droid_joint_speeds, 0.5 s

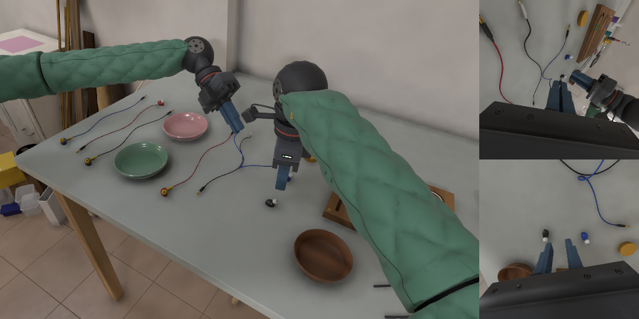R joints 76 23 -78 85 -104 95 -61, 861 -4 55, 0 -1 -100, 85 52 -1, 25. L joints 64 40 -63 78 121 -73 -152, 898 165 84, -11 -82 -56, 10 -57 82, 3. Torso joints 602. Camera 468 -225 484, 57 50 -66, 69 -72 6

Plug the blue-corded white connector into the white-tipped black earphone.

[-0.05, 0.07, 0.01, 0.14, -0.03, -0.02, 0.32, 0.78, 0.00, 0.00, 0.00, 0.00, 0.00, 0.00, 0.00, 1.00, 0.000]
